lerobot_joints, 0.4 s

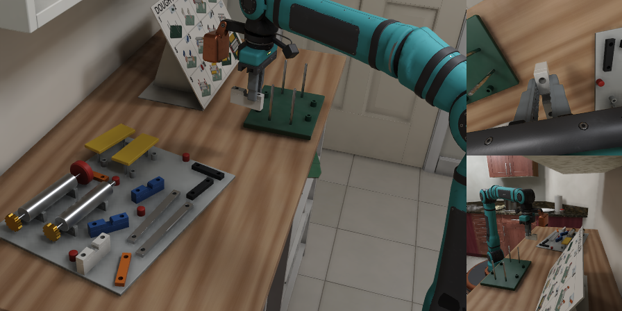R joints 20 1 91 0 88 -23, 628 -206 155, 0 1 -100, -5 100 1, 16. Camera 91 934 807, 38 -74 -55, -87 -49 6
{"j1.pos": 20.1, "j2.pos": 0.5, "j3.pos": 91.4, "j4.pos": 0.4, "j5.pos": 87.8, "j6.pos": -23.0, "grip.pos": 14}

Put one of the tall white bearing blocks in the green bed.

{"j1.pos": 29.6, "j2.pos": 2.8, "j3.pos": 87.1, "j4.pos": -0.1, "j5.pos": 90.1, "j6.pos": -41.6, "grip.pos": 0}
